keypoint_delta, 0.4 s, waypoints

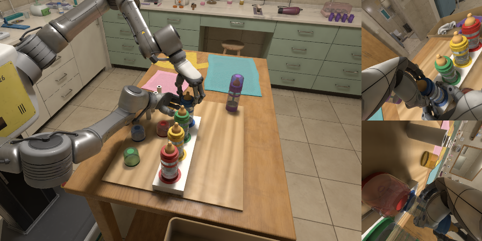R 31 561 714, 90 39 -20, 13 19 97, 49, tips 13 16 134, 25 82 135, 7 80 136, -12 77 131. L 40 489 711, 0 100 1, -82 0 57, 47, tips 13 -16 134, 26 -80 135, 7 -79 135, -11 -47 60. Base. Camera 1499, 1 64 77, 100 -2 0

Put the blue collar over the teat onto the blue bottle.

R500500500503503515499498486t500524496i498486498m500491498r500497499 L501500499540501511459501489t501480497i499508499m500511496r500500500 B500500500
